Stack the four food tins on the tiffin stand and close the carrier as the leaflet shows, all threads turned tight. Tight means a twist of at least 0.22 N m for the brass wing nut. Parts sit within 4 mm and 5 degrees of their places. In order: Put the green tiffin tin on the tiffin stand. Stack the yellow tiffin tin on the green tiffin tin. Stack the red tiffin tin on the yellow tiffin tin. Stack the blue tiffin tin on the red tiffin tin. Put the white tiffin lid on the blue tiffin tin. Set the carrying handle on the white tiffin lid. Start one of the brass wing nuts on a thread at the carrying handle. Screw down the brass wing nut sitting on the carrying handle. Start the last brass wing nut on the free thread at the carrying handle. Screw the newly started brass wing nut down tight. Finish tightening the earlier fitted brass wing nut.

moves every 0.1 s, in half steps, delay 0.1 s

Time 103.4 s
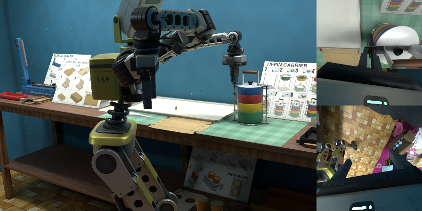C514 R492565510500600500492500400110e531520569 L590597738500600500550500413012e524551766

L500502500500622500500
L500500500500622500500
L500500500500622500500
L500500500498622500500e498496501
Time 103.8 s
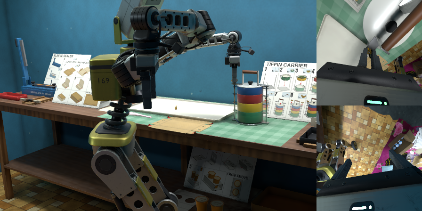C514 R492565510500600500492500400110e531520569 L590597738500600501474501403012e524552766

L500500500498622500500
L500500500500620500500
L500500500500620500500
L500502500500622500500
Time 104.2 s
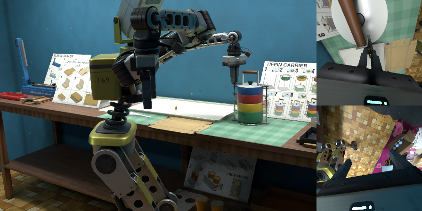C514 R492565510500600500492500400110e532520569 L590597738501600500408501460012e524552766

L500502500500622500500
L500502500500622500500e502496499
L500500500500622500500
L500500500500622500500
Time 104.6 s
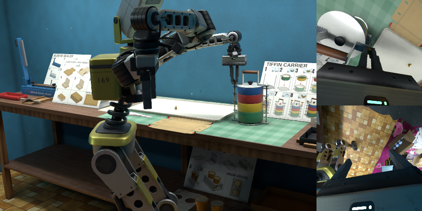C514 R492565510500600500492500400110e532519569 L590597738501600500412500547012e524552766

L500500500500622500500
L500500500500622500500
L500502500500622500500
L500500500500594500500
